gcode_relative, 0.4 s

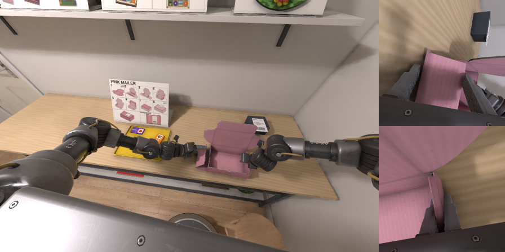R 516 -238 32, 45 0 -89, 0 -100 1, 8. L 514 30 51, 46 -74 -49, 1 -54 84, 71. Base. Head 11 49. Camera 127 16 700, 65 13 -75, 19 -98 0

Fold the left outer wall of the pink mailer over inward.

T1 G91 G1 X0.0 Y0.0 Z0.0 A0.0 B0.0 C0.0 S5.0
T2 G91 G1 X-0.4 Y-10.9 Z7.8 A2.1 B0.1 C0.0 S64.7
